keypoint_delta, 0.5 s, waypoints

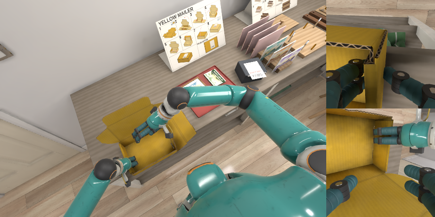R -141 619 211, -61 75 -25, -60 -64 -48, 62, tips 0 -40 146, 12 39 147, -12 40 147. L -241 778 120, 4 98 21, -88 14 -46, 4, tips 0 10 143, 12 -11 145, -12 -11 145. Base. Camera 1609, -9 88 47, 99 11 0

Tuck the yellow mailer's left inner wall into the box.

R482532496461467478491485518t500512500i500489500m500489500 L500500501504499501496500497t500481489i500513494m500514494 B499500500
